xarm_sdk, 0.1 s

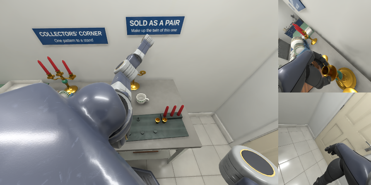R 398 -338 192, 0 0 -100, 100 0 0, 96, tips 15 -12 123, 21 106 124, 4 106 125, -13 107 122, -28 104 102. L 445 690 214, 0 0 -100, 73 -69 0, 32, tips 15 -23 124, 23 -70 125, 6 -71 125, -10 -40 66, -21 -39 59. Base. Head 55 46. Camera 80 68 664, 39 57 -72, 82 -57 0
right.set_servo_cartesian([398.0, -338.3, 192.3, -179.8, 0.0, 90.0])
right.set_gripper_position(850)
right.move_thumb(14.9, -12.0, 123.1)
right.move_index(21.1, 105.6, 124.2)
right.move_middle(3.9, 106.3, 125.3)
right.move_ring(-12.5, 106.7, 121.6)
right.move_little(-28.2, 104.3, 102.2)
left.set_servo_cartesian([445.4, 690.0, 214.4, 179.9, 0.2, 46.7])
left.set_gripper_position(287)
left.move_thumb(14.9, -23.1, 124.4)
left.move_index(23.5, -70.5, 125.5)
left.move_middle(5.9, -70.5, 125.4)
left.move_ring(-9.7, -39.8, 65.9)
left.move_little(-21.1, -39.0, 59.4)
base.move(0.0, 0.0, 0.0)
head.move(55.1, 46.1)

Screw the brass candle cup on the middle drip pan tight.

right.set_servo_cartesian([398.5, -338.3, 192.2, -179.9, 0.0, 90.0])
left.set_servo_cartesian([445.4, 690.2, 214.0, 180.0, 0.2, 46.5])
left.set_gripper_position(239)
left.move_thumb(14.9, -28.1, 124.4)
left.move_index(23.5, -65.4, 125.5)
left.move_middle(5.9, -65.5, 125.4)
left.move_ring(-9.7, -39.9, 65.0)
left.move_little(-20.9, -38.9, 59.5)
